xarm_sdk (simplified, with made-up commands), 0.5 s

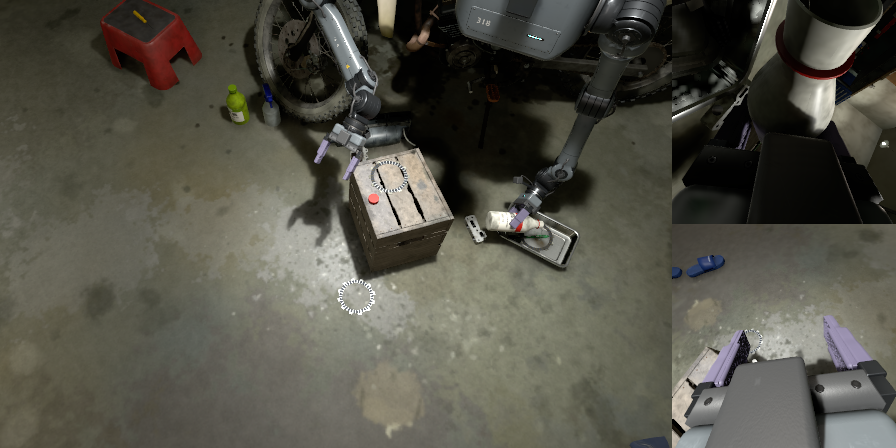R 454 -332 440, 80 -14 -58, -17 -98 0, 94. L 204 256 108, 87 -30 -38, 45 24 86, 70. Base. Camera 1149 5 1613, -40 -19 -90, -42 91 0
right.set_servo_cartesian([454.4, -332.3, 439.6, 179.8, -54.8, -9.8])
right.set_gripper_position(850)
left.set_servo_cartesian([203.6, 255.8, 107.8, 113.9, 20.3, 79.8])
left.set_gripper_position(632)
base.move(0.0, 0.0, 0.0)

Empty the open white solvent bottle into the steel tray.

right.set_servo_cartesian([454.7, -332.1, 439.7, 179.8, -54.8, -9.8])
left.set_servo_cartesian([209.5, 262.8, 116.4, 113.9, 28.5, 82.9])
left.set_gripper_position(549)
base.move(0.0, 0.1, 0.0)
